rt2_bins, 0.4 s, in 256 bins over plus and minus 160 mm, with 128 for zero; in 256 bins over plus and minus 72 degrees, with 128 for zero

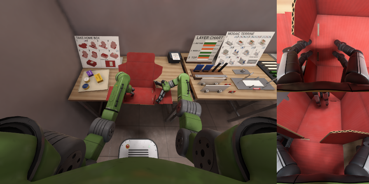R 541 -137 25, -9 80 -59, 100 10 -1, 126, tips 18 -101 127, 18 102 128, -18 100 130, -18 -102 129. L 527 97 21, 17 -1 -99, -4 -100 0, 60, tips 18 38 147, 18 -38 147, -18 -38 147, -18 37 147. Base. Head 0 57. Camera 99 -1 715, 54 0 -84, 0 -100 0

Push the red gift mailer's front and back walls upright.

0 111 132 121 128 120 121 0 128 128 128 128 128 128 128 128 128 128 128 128 128 128 128 128 128 128 133 128 128 128 128 128 128 128 128 128 128 128 128 128 128 128 128 128
